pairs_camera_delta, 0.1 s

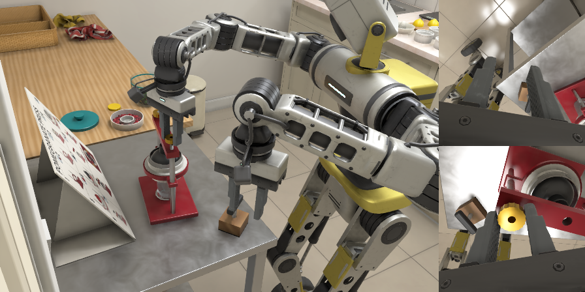R -112 -22 1007, -4 83 56, -74 -40 54, 29. L 48 108 758, -4 83 56, -89 -28 36, 36. Base. Camera 803, 4 -83 -56

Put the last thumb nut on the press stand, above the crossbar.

R: position x=-1 y=+10 z=+7 rotation rx=+0.2 ry=+0.1 rz=-0.2 grip=-10 | L: position x=-1 y=+1 z=+0 rotation rx=+0.0 ry=+0.1 rz=-0.1
